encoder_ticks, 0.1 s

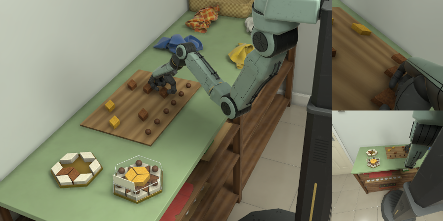R joints 32 22 92 17 -80 -26, 639 -259 804, 0 0 -100, 100 -7 0, 26, tips 22 25 129, 22 87 131, 8 52 90, -13 49 79. Torso joints 582. Base. Camera -228 1336 1996, 39 -72 -58, -90 -42 -8
2410,2293,3093,2237,1135,1755,26,22,25,129,22,87,131,8,52,90,-13,49,79,582,0,0,2048

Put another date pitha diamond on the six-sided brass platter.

2411,2294,3092,2238,1135,1753,24,22,27,129,22,85,131,8,52,90,-13,49,79,582,0,0,2048
